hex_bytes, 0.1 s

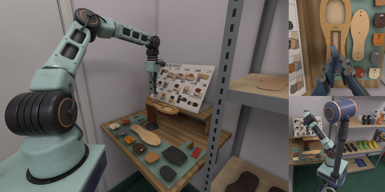R 49 228 784, 1 100 1, -59 1 -81, 12. Base. Camera 1284, -1 32 95, 100 4 0

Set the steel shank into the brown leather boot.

8568078C47FE7F68CCF31800800800
